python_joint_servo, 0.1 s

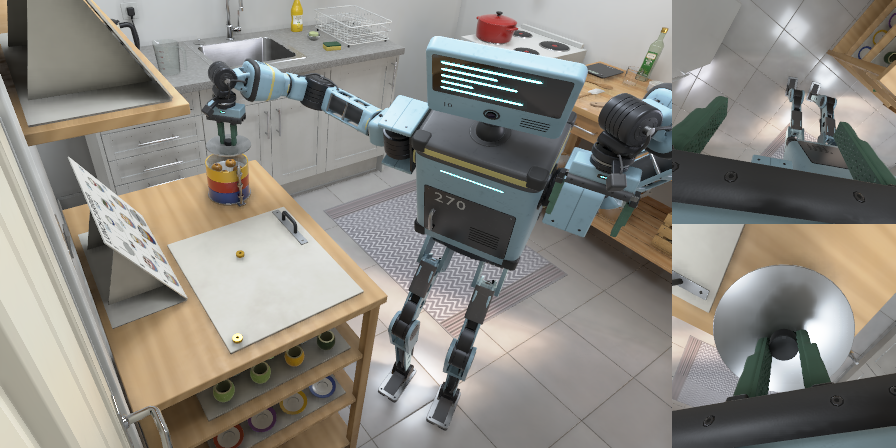R joints 91 104 -55 73 -89 105 -50, 252 -750 226, 1 1 -100, 35 -94 -1, 27. L joints 18 140 40 106 147 -97 41, 341 265 434, 0 0 -100, 0 -100 0, 110. Torso joints 441. Base. Camera 1240 226 970, -69 -39 -62, -53 84 6
right.servo_j([1.592, 1.813, -0.952, 1.274, -1.547, 1.837, -0.866])
right.gripper.move(0.027)
left.servo_j([0.308, 2.450, 0.690, 1.843, 2.560, -1.685, 0.707])
left.gripper.move(0.110)
torso.move(0.441)
base.move(0.000, 0.000, 0.000)

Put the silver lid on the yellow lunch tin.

right.servo_j([1.567, 1.815, -0.996, 1.182, -1.551, 1.778, -0.967])
right.gripper.move(0.021)
left.servo_j([0.308, 2.450, 0.690, 1.842, 2.560, -1.687, 0.706])
